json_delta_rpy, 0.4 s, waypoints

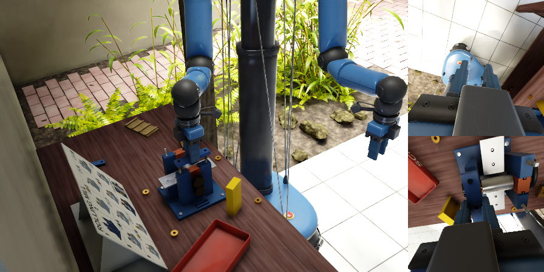R 477 -251 999, 0 0 -100, -86 -51 0, 24. L 458 316 964, 0 0 -100, 64 -77 0, 30. Base. Camera 1430 -143 1778, -80 -6 -60, -2 100 -7

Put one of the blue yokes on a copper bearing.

{"right": {"position": {"x": -0.4, "y": -1.1, "z": -18.8}, "rotation": {"roll": -0.1, "pitch": 0.1, "yaw": 0.1}, "grip": 0.00}, "left": {"position": {"x": -0.2, "y": 0.3, "z": 0.0}}, "base": {"forward": 0.1, "left": 0.3, "turn_left": 0.0}}
